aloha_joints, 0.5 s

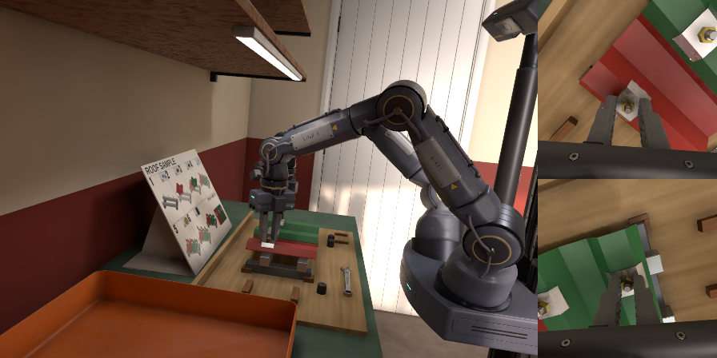R joints 0 48 27 75 -41 73 -131, 553 -98 104, 0 0 -100, -21 -98 0, 13. L joints -20 46 -9 76 -15 64 150, 555 102 104, 1 0 -100, -78 -63 0, 23. Torso joints 509. Base. Camera 428 1059 439, 14 -97 -19, -98 -16 9
[-0.354, 0.796, -0.149, 1.321, -0.257, 1.122, 2.614, 0.21, -0.001, 0.844, 0.472, 1.318, -0.716, 1.266, -2.280, 0.12, 0.509, 0.000, 0.000, 0.000]

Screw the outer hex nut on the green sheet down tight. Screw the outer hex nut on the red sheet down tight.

[-0.355, 0.795, -0.149, 1.321, -0.257, 1.123, 2.614, 0.00, -0.005, 0.842, 0.470, 1.320, -0.717, 1.264, -2.275, 0.00, 0.509, 0.000, 0.000, 0.000]
